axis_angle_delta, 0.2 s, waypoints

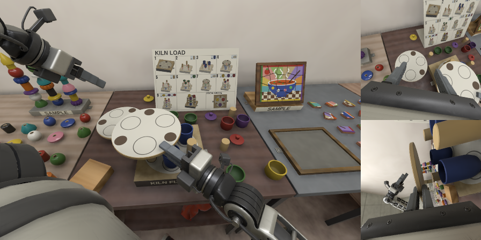R 282 197 163, 13 99 -1, 0 -1 -100, 9. L 302 468 276, 64 3 -77, 5 -100 0, 71. Base. Head 32 42. Camera 111 44 472, 63 39 -68, 53 -85 0

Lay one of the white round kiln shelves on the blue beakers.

right position: 3.2 -2.8 -0.3; rotation: 0.48 -0.01 -0.88 1.6; gripper: 0.0
left position: 0.0 0.0 0.0
base: 0.0 0.0 0.0
head: 0.1 -0.1
